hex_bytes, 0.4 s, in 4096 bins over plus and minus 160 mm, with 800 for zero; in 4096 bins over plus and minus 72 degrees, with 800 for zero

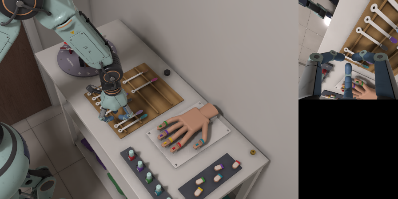R -116 961 713, 0 100 1, 78 -1 62, 20, tips 0 -18 133, 16 9 133, -16 9 133. Base. Camera 1829, 0 77 64, 100 0 0

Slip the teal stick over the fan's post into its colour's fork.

6D87AC9688007FD809DB7800800800800800800800800800800800800
